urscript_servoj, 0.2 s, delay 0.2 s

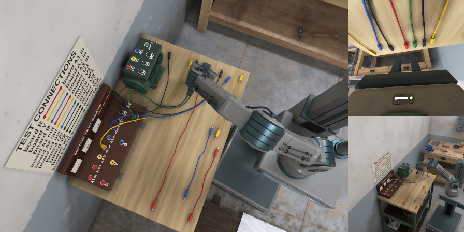R joints 62 45 -43 101 -16 41 -82, -104 -521 82, -63 0 -78, 0 -100 0, 23. Torso joints 497. Base. Camera 440 -411 1171, -25 -12 -96, -49 87 2
servoj([1.0829, 0.7818, -0.7480, 1.7586, -0.2779, 0.7130, -1.4384])
rq_move(201)
set_torso([0.497])
set_base([0.000, 0.000, 0.0000])

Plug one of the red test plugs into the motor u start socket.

servoj([1.0525, 0.8724, -0.8257, 1.8432, -0.3979, 0.4849, -1.4022])
set_base([0.000, 0.000, -0.0001])
